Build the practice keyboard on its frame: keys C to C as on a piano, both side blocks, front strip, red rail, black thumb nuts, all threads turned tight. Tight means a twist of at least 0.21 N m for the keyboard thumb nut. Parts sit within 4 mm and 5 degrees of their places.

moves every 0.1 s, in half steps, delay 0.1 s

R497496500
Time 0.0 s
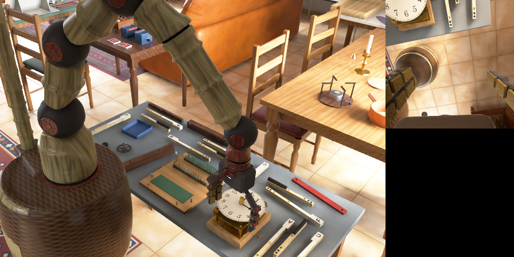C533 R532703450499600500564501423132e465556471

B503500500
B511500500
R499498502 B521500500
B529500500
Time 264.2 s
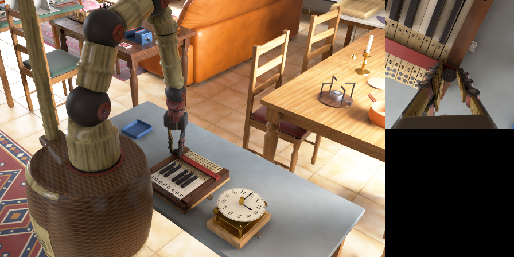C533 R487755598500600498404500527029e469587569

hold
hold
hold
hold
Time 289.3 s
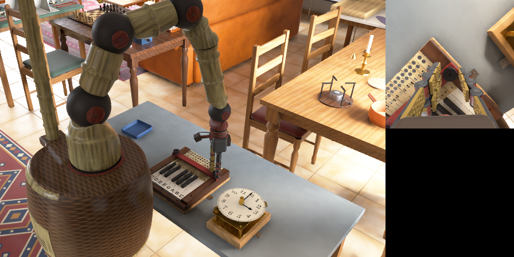C533 R528754561500600500523500403034e495587541

R498498499500388500500
R498496499500388500500
R498496499500386500500
R500496497500386500500
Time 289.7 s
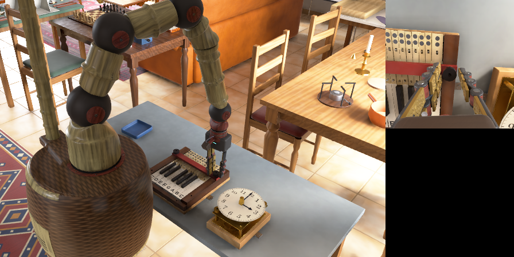C533 R528754561500600500587500450034e495587542

R500498497500386500500
R498498499500388500500
R498496499500388500500
R498496499500386500500
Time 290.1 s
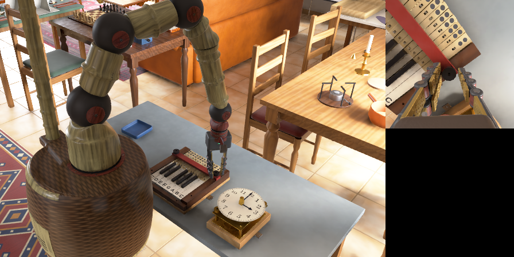C533 R529754561499600500595501530034e495587542

R498496499500386500500
R498498499500386500500
R498496499500388500466
R498496499500388500500
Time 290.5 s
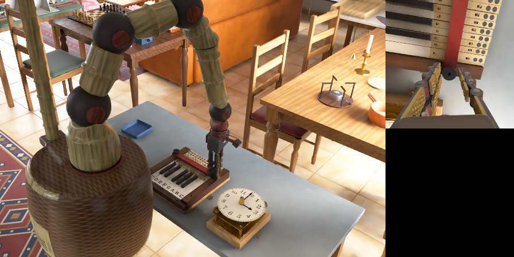C533 R528753561499600499542501591034e495587542

R498496499500402500500
R500498497500478500500
R500498497500560500500
R498498499500604500500
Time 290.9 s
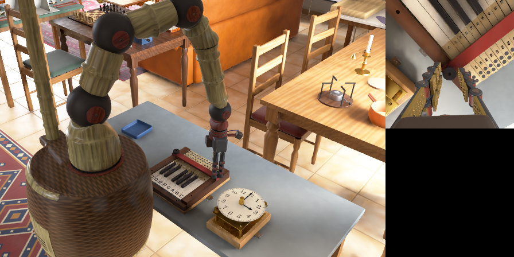C533 R528753561499600499487501599030e495587542

R498496499500614500500
R498496499500614500500
R498496499500614500500
R498496499500614500500
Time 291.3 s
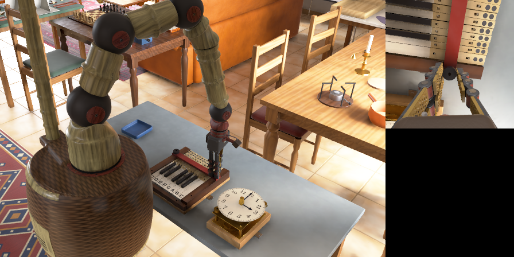C533 R528754561499600499561501579025e495587542

R500496500500614500500
R500496500500612500500
R500496500501612498500
R500496500501614498500
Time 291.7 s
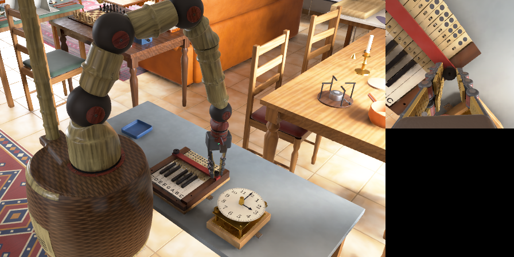C533 R528754561499600500600501509025e495587541

R500498500500614500500
R500498500500612500500
R502498501501612498500
R502498501500614497500
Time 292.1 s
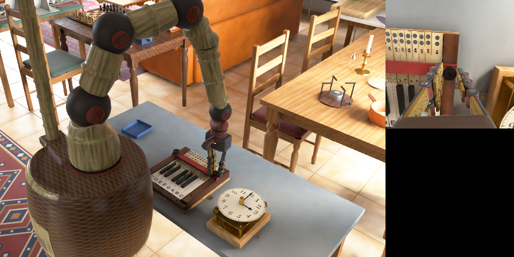C533 R528754561499600500574501433025e495587541

R502498501498614499500
R502498501500612500500
R502498501500612497500
R503498500500614497500
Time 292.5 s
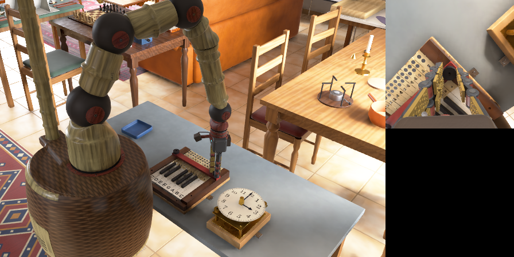C533 R528754561499600500502500400025e495587541

R503498500500614497500
R503498500500614500500
R503498500500612500500
R503498500498612499500
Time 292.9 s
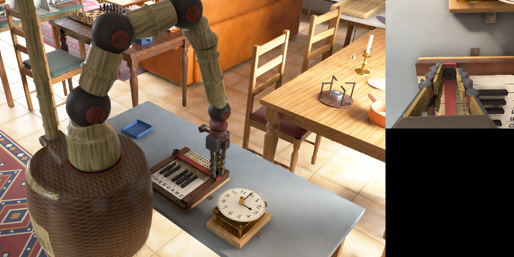C533 R528754561500600499428499431025e495587542

R501498498498614499500
R501498498501614498500
R501498498501612498510
R501498498498612499500
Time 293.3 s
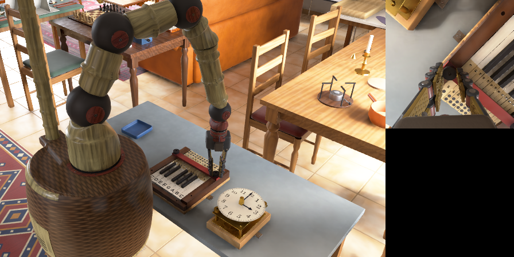C533 R528754561499600499400499506025e495587542

R501498498498606499500
R501498498501568498500
R500496497501526498500
R498496496
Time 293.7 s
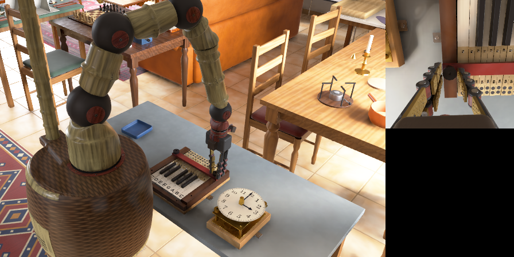C533 R529754562499600499427500568034e495587542

hold
hold
hold
R498498499500454500500
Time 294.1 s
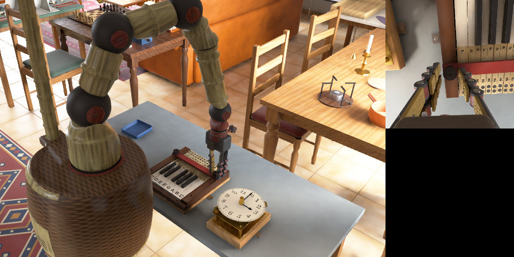C533 R528754561500600499428500570035e495587541

R498496499500408500500
R498496499500388500500
R498496499500388500500
R498498499500388500500
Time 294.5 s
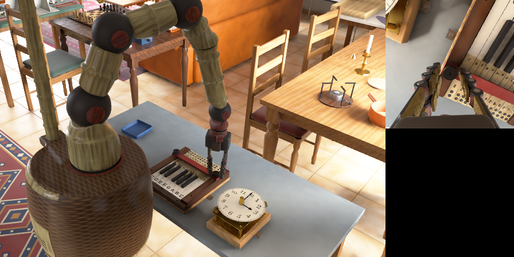C533 R528754561500600499401500514035e495587542

R500498497500386500500
R500498497500386500500
R498496499500386500500
R498496499499388502500
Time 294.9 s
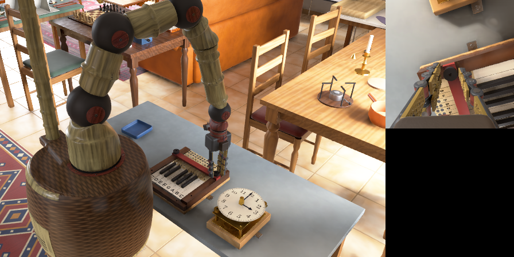C533 R529754561500600500422500437035e495587542

R498498499499388502500
R500498497500386500500
R500498497500386500500
R498496499500386500500
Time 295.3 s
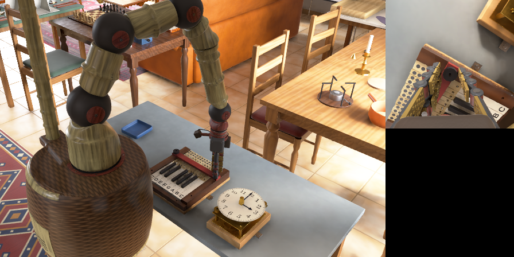C533 R528754561500600500493500400035e495587542

R498496499500388500500
R498496499500388500500
R501498498500386500500
R500498500500386500500
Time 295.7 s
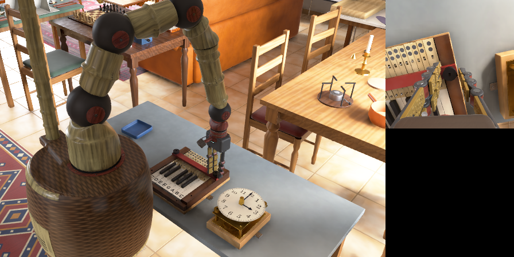C533 R528754561500600500569500427035e495587542

R498496499500388500500
R498496499500388500500
R500496497500386500500
R500498497500386500500
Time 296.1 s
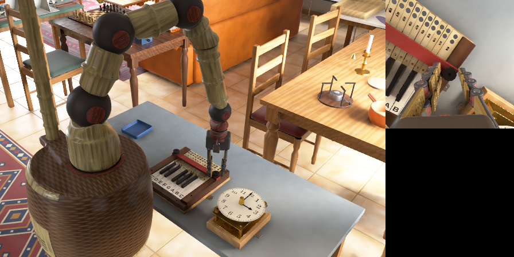C533 R528754561500600500600500501035e495587542

R498498499500386500500
R498498499500388500500
R498496499500388500500
R498496499500386500500
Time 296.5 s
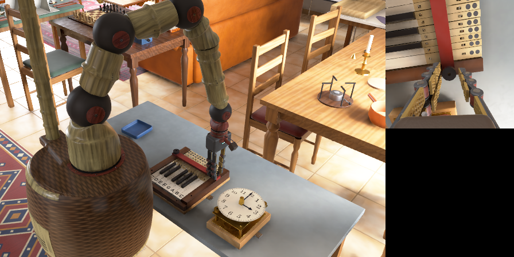C533 R529754561499600500567501574035e496587542

R498496499500386500465
R498498499500388500500
R498498499500402500500
R498498499500478500500
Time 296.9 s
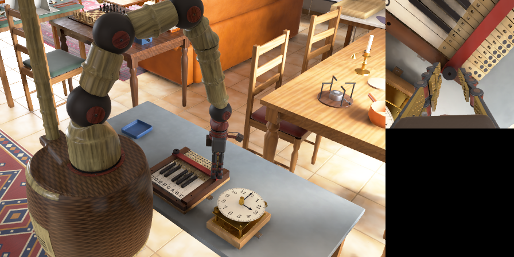C533 R528754561499600499492501600035e495587542

R498496499500560500500
R500496497500604500500
R498496499500614500500
R500496500500614500500
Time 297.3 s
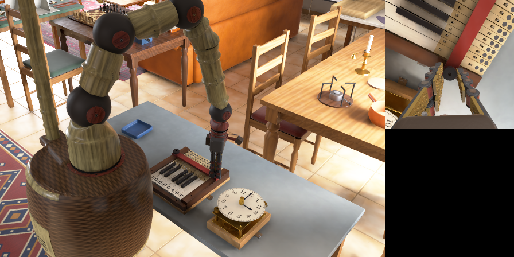C533 R528754561499600499533501594025e495587542

R500496500500614500500
R500496500501614498500
R500496500501614498500
R500496500500612500500
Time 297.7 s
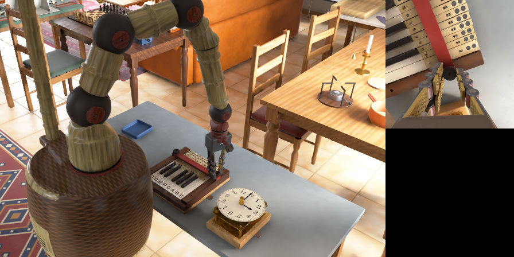C533 R528754561499600500592501540025e496587541

R500496500500612500500
R500496500500614500500
R502496501500614500500
R502496501500612500500
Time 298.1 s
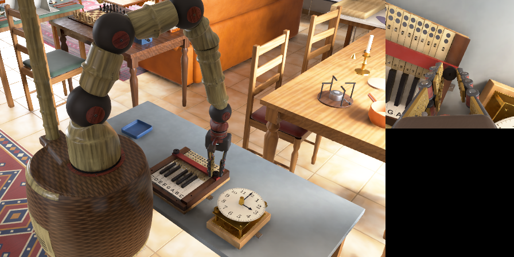C533 R528754561499600500591501460025e496587541

R502496501498612499500
R502496501498614499500
R503496500500614497500
R503496500500612497500
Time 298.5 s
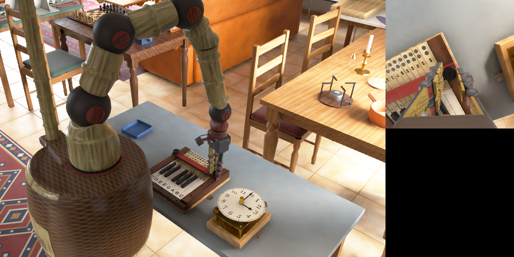C533 R528754561499600500533500405025e496587542

R503496500500612497500
R503496500500614497500
R503496500498614499500
R501496498498614499500
